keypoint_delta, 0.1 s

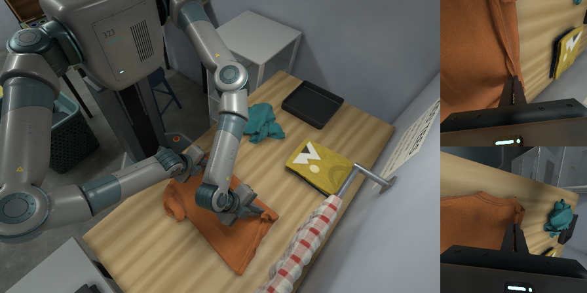R -49 797 474, 41 79 46, 59 -61 52, 4. L 131 801 289, 60 79 13, 61 -56 56, 3. Base. Camera 1608, 0 82 57, 100 0 0

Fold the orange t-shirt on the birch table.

R497506497506492507501497501 L496506499502498497508493503 B500500500
